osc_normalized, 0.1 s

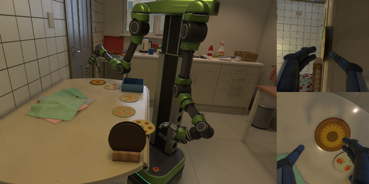R 186 -716 883, 0 0 -100, -97 23 0, 100, tips 0 -59 145, 12 58 146, -12 58 146. L 345 264 785, 39 -92 -1, 1 2 -100, 34, tips 0 26 145, 12 -25 147, -12 -25 146. Base. Camera 1061 729 1342, -68 -64 -36, -70 71 6

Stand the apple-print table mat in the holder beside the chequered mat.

[0.000, 0.000, 0.000, 0.000, 0.000, 0.000, -0.59, 0.000, 0.000, 0.000, 0.000, 0.000, 0.000, 0.000, 0.000, 0.000, 0.000, 0.000, -0.006, 0.000, 0.000, 0.000, 0.46, 0.000, 0.000, 0.000, 0.000, 0.000, 0.000, 0.000, 0.000, 0.000, 0.000, 0.000, 0.000]
